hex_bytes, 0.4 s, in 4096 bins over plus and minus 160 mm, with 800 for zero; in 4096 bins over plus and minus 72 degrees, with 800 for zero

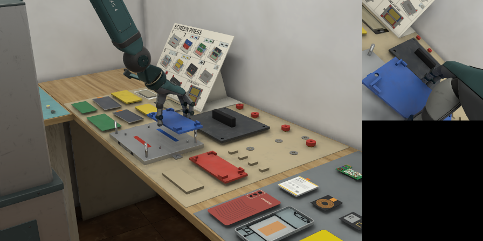R -40 480 1255, 1 100 0, 84 -1 54, 80, tips 15 0 125, 21 95 126, 4 95 125. Base. Camera 568, -1 36 93, 100 3 0

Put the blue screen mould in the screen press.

80080080080080080053A800800800800800800800800800AC980280A
